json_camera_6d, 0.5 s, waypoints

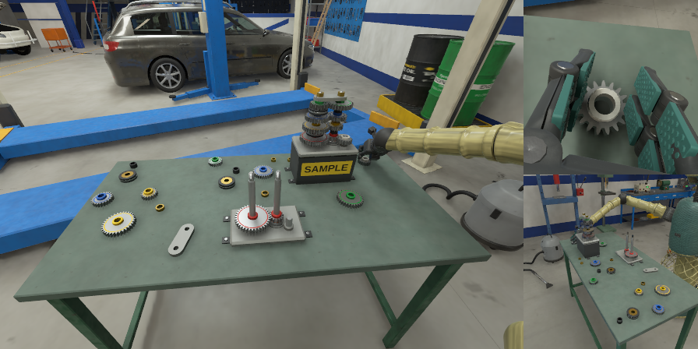R 477 -95 1064, 13 12 98, 98 11 -14, 41. Base. Head -11 35. Camera 584, 0 -82 -58
{"arm": {"position": [0.477, -0.095, 1.064], "rotation": [0.122, -0.986, 0.110, 0.984, 0.107, -0.139], "gripper": 0.041}, "base": [0.000, 0.000, 0.000], "head": [-0.198, 0.615]}

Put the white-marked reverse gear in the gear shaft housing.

{"arm": {"position": [0.478, -0.102, 1.058], "rotation": [0.121, -0.987, 0.110, 0.985, 0.106, -0.139], "gripper": 0.022}, "base": [0.000, 0.000, 0.000], "head": [-0.197, 0.615]}
